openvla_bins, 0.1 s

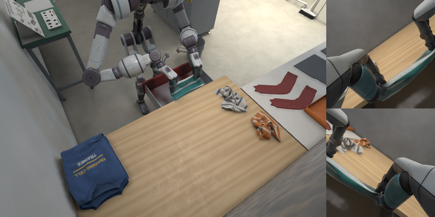R 80 -154 1436, 22 75 63, 60 40 -69, 1, tips 21 36 153, 29 57 153, 5 59 154. L 248 -241 1493, 14 79 59, -37 -51 77, 0, tips 22 -37 153, 30 -56 153, 6 -57 153. Base. Camera 1971, 0 -56 -83

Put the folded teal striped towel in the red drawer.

126 126 135 133 125 130 0 128 129 127 128 127 128 128 128 128 126 126 135 135 126 129 0 128 128 128 128 129 128 128 128 128 128 128 128
